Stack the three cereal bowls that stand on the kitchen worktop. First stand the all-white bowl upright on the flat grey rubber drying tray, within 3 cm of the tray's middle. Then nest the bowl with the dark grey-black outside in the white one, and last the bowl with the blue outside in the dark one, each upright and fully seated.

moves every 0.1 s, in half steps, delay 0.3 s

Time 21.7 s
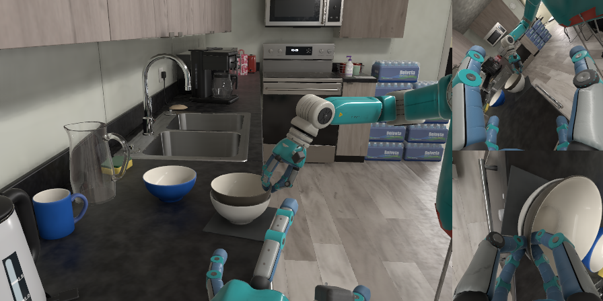C518 R524592454453587489439476576007t500492618i512500622m500513623r486500623e616549488 L512558324543507590590499457126t500573623i573500623m500427623r427500623e551581249

Rt500491504i508500501m500513500r492500500
Rt500496502m500504500r498500500
Rm500499500r501500500
Rr502500500
hold
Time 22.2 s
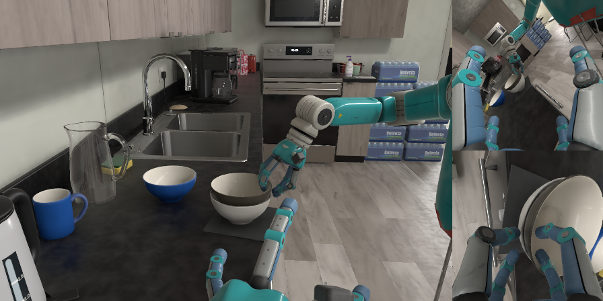C518 R524593454453587489439476576035t500478623i523500623m500526623r475500623e616549488 L512558324543507590590499457126t500573623i573500623m500427623r427500623e551581249

hold
R506482500
R512466503
R514454507
R507448511502502500500
R480450523504506502500
R450458535504508502500
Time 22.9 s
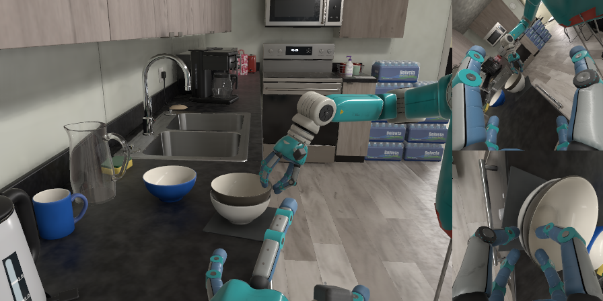C518 R525588455453587489439476576033t500477623i523500623m500524623r477500623e617545489 L512558324543507590590499457126t500573623i573500623m500427623r427500623e551581249

R425472543506510502500
R413482546508512503500
R407494548508514505500e419524486
R405500546508516505500e419532480
R407508544510516505500e419530476
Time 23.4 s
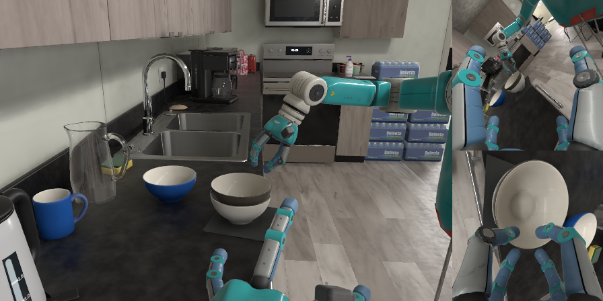C518 R513578463451587496445472578033t500477623i523500623m500524623r477500623e605541489 L512558324543507590590499457126t500573623i573500623m500427623r427500623e551581249

R407514542510514505500e422524473
R415522538508512503500e428524469
R430526531506510502500
R452528521504506502500
R471522512
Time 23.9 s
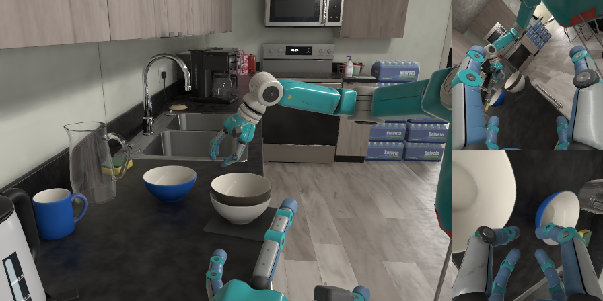C518 R488581475449585509456465583033t500477623i523500623m500524623r477500623e584548482 L512558324543507590590499457126t500573623i573500623m500427623r427500623e551581249

R490512505502502502500
hold
R502498500
hold
R502498500
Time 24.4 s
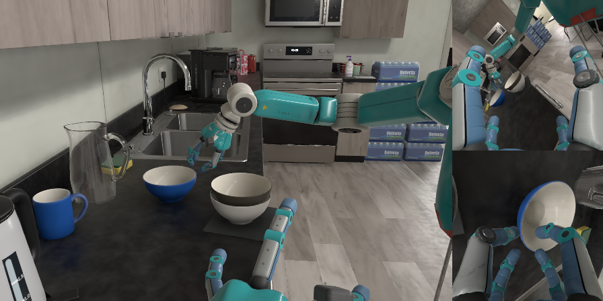C518 R478587479448585513460462584033t500477623i523500623m500524623r477500623e577551479 L512558324543507590590499457126t500573623i573500623m500427623r427500623e551581249

R500512502
R496528506
R489544507
R483550507t500504500i497500500m500497500r504500500
R486542505i496500500m500496500
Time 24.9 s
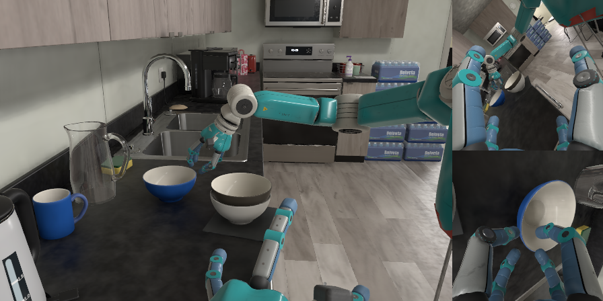C518 R478589480448584513460462584033t500477623i523500623m500524623r477500623e577552478 L512558324543507590590499457126t500573623i573500623m500427623r427500623e551581249

R490528501t500504500r505500500
R496512502t500505500i496500500m500496500r505500500
Ri496500500m500496500r505500500
Rt500499500i496500500m500496500r505500500
Rt500498500i496500500m500496500r505500500
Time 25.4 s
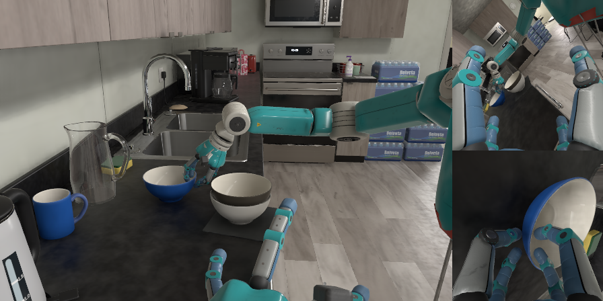C518 R475600481448585513460462584026t500481623i520500623m500520623r481500623e574556475 L512558324543507590590499457126t500573623i573500623m500427623r427500623e551581249

Ri496500500m500496500r505500500
Ri496500500m500496500r500500499
Ri495500500m500495500r499500499
Ri499500500m500494500
Ri501500500m500494500
Rm500493499
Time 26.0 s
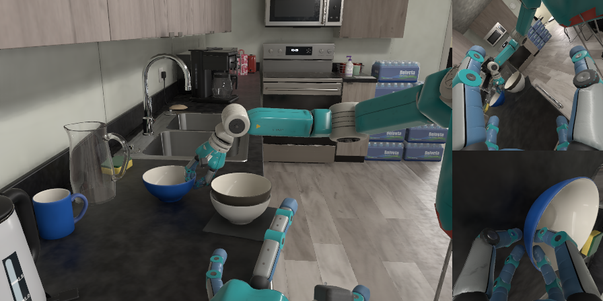C518 R475600481448584514460462584021t500481623i514500623m500515624r485500624e575556475 L512558324543507590590499457126t500573623i573500623m500427623r427500623e551581249

Rm500492499
Rm500494499
Rt500507497i489500494m500487492r510500495
Rt500516492i476500486m500475482r523500487
Rt500522487i470500478m500468473r531500479
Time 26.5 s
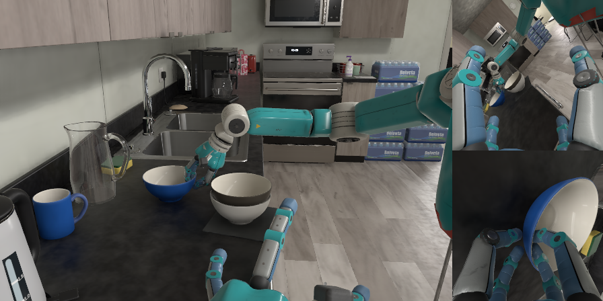C518 R474600481448584514460462584016t500481623i514500623m500510625r483500623e574556475 L512558324543507590590499457126t500573623i573500623m500427623r427500623e551581249

Rt500515492i481500488m500476482r524500485
Rt500514492m500477483r523500486
hold
R502482498
R504464498
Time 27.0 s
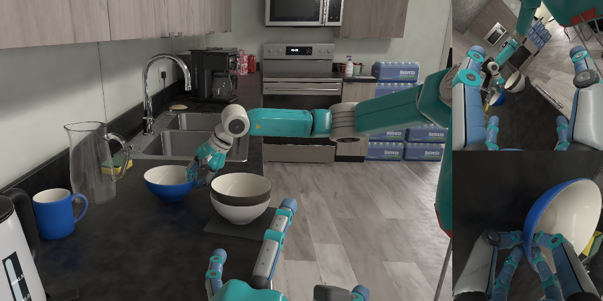C518 R475600481449585513460463584009t500485622i508500621m500507623r485500622e574556475 L512558324543507590590499457126t500573623i573500623m500427623r427500623e551581249

R515440493500498502500
R529422486500494502500m499476483r524500485e525478522
R548418475500490502500t500517490i478500485m499473479r527500482
R564420466500490502500t500519488i475500482m499471476r530500479
R575430461502488502500t500520487i474500480m499469474r532500477
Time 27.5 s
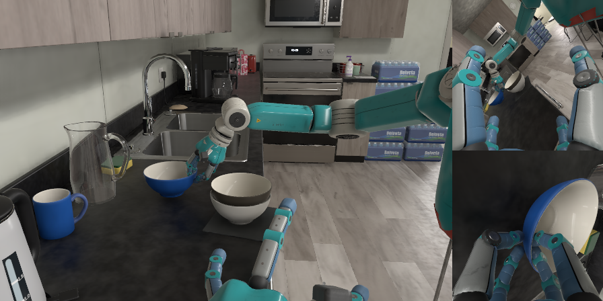C518 R476592480449585513459463583009t500485622i509500621m500508623r485500622e577552478 L512558324543507590590499457126t500573623i573500623m500427623r427500623e551581249

R581438457502488502500m499469474
R587448454500486500500m499470474r532500476
R589454452500486500500m498470474
R592464450500488502500m498470474e569468519
R592470448498488502500m498470475
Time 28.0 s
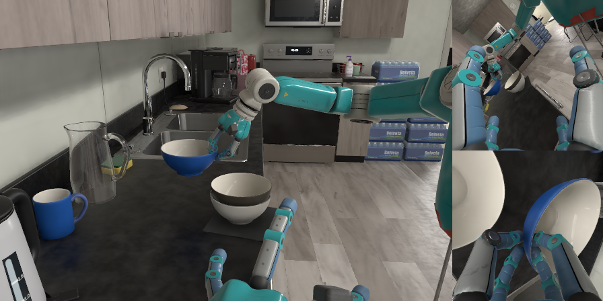C518 R494574471447584508451462578009t500485622i508500621m500507623r485500622e592542487 L512558324543507590590499457126t500573623i573500623m500427623r427500623e551581249

R589482452498490500500m498470475
R581492455500492500500m498470475
R558506466500494502500m498470475
R533514480500496502500t499520487m498470475
R517512493t499520487m497470475
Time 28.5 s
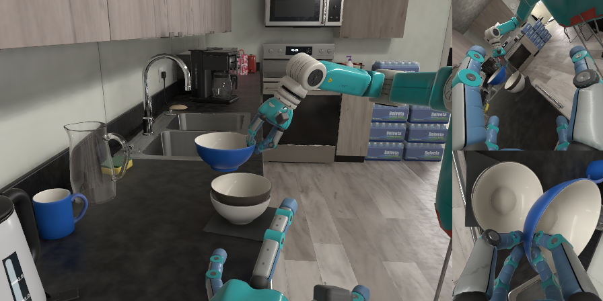C518 R517567458447585502443462573009t500485622i508500621m500507623r485500622e610534491 L512558324543507590590499457126t500573623i573500623m500427623r427500623e551581249

R506504498t499520487m497470476
Rt499520487m497470476
Rt499520487m497471476
Rt499520486m497471475
R500504498t499520486m497471475r532501475
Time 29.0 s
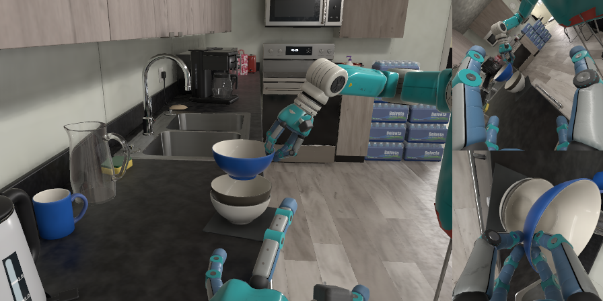C518 R524570454447585501441462571009t500485622i508500621m500507623r485500622e614535491 L512558324543507590590499457126t500573623i573500623m500427623r427500623e551581249

R498518498t499520487i475501481m497471475
R498534498t499520487m497471476
R496548498t499520487m496471476
R498552498498500502500t499520487i476501481m496471476
R500546498t499520487m496471476
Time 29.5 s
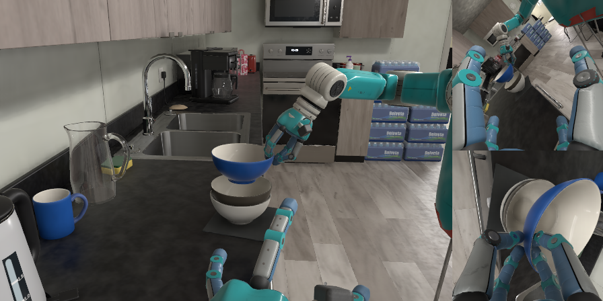C518 R523575453447585500441462571009t500485621i508500621m500507623r485500622e613537490 L512558324543507590590499457126t500573623i573500623m500427623r427500623e551581249

R502536498t499520487m496471476
R502524498500500500500t499519488i478501484m498473479r530501478
R502512500t500509496i489500494m498487492r515500492
Rt500499500i500500501m500501500r500500501
Rt500498500i501500500m500501500r498500500
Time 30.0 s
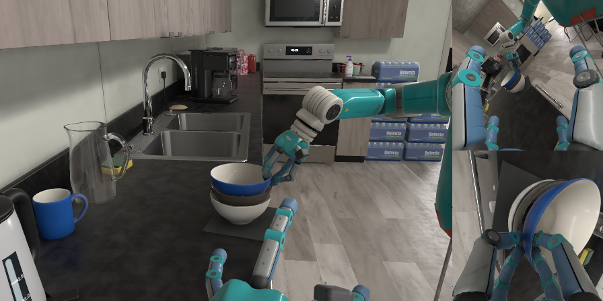C518 R523586453447585500441463571008t500486621i508500621m500507623r485500622e614544489 L512558324543507590590499457126t500573623i573500623m500427623r427500623e551581249

Rt500496500i502500499m500502499r497500500
Rt500495501i503500499m500503499r495500500
R502508500t500490502i511500500m500512499r491500501
Rt500487503i513500501m500516499r489500502
Rt500485504i512500502m500515500r488500504
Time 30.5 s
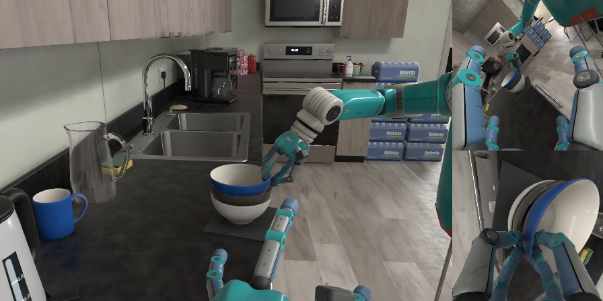C518 R523586453446584500441463571013t500485620i511500621m500511623r485500621e614544489 L512558324543507590590499457126t500573623i573500623m500427623r427500623e551581249

Rt500484504i506500501m500507500r487500504
Rt500487505i502500501m500502501r488500504
Rt500496503i496500499m500496500r498500502
Rt500501501i492500497m500492497r504500499
Ri492500497m500492497r505500499
